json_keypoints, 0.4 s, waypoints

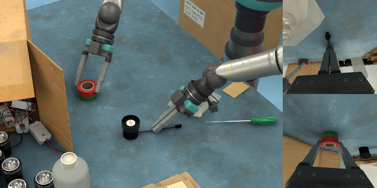R 608 -44 37, 56 36 -75, -55 84 0, 61. L 511 196 15, 65 -22 -73, 33 94 0, 2. Camera 1058 961 1000, -40 -62 -67, -85 53 2
{"right": {"points": [541.1, -87.4, 126.7, 630.0, -77.9, 37.0, 585.7, -10.0, 37.0]}, "left": {"points": [433.0, 223.3, 102.0, 514.3, 206.9, 14.6, 507.0, 185.8, 14.6]}}

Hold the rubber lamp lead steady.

{"right": {"points": [541.2, -87.7, 134.8, 627.1, -73.7, 45.0, 588.6, -14.7, 45.0]}, "left": {"points": [436.8, 221.8, 105.1, 514.9, 205.6, 14.9, 508.2, 186.3, 14.8]}}
